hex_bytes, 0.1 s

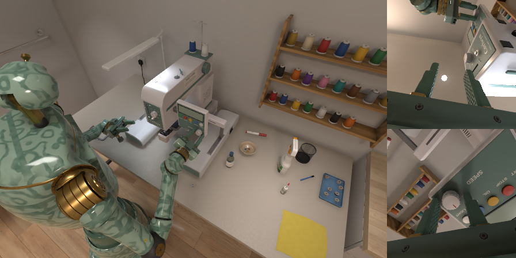R 13 702 609, 53 -1 85, -74 -51 45, 41. L -333 726 685, 83 -43 -36, 40 0 92, 44. Base. Camera 1014, -1 74 67, 100 1 0

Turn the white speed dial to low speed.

800800800800800800C8E8008008008008008009A9800800800
